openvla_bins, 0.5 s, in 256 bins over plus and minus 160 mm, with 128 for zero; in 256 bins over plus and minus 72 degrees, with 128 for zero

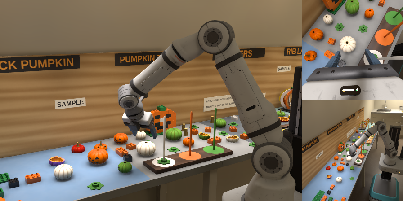R -26 135 1303, 25 67 70, 91 9 -41, 78. Base. Camera 1334, 1 -98 -22

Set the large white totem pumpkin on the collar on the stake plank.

131 145 177 128 115 126 229 128 128 128
